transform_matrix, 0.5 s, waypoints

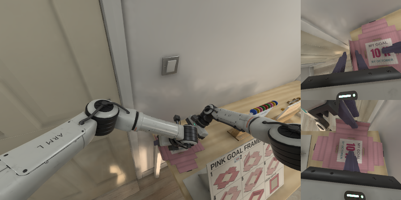R 550 -99 19, -20 50 -85, 93 37 0, 0. L 497 23 55, 33 41 -85, 40 -88 -26, 35. Base. Camera 154 14 612, 79 14 -60, 17 -99 0
right matrix: -0.316 0.928 -0.196 0.550 0.785 0.372 0.495 -0.099 0.533 0.002 -0.846 0.019; gripper: 0.000
left matrix: 0.854 0.399 0.335 0.497 0.250 -0.878 0.408 0.023 0.457 -0.264 -0.849 0.055; gripper: 0.035
base: 0.000 0.000 0.000

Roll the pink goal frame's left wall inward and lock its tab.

right matrix: -0.316 0.927 -0.201 0.547 0.788 0.374 0.489 -0.098 0.528 -0.004 -0.849 0.008
left matrix: 0.809 0.414 0.417 0.482 0.352 -0.910 0.219 0.056 0.470 -0.031 -0.882 0.059
